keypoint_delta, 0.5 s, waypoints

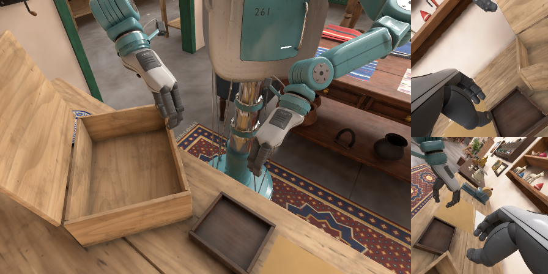R -78 328 387, 9 99 -12, 58 -15 -80, 27, tips 15 26 124, 21 68 125, 4 68 126. L 123 437 349, -13 98 -17, 58 21 78, 27, tips 15 -26 124, 21 -67 125, 4 -69 126. Camera 661, 0 71 71, 100 0 0

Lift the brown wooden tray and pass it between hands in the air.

R500528500498501503503500496t500499500i500501500m500500499 L499527498504502506499501498t500501500i500499500m500500499
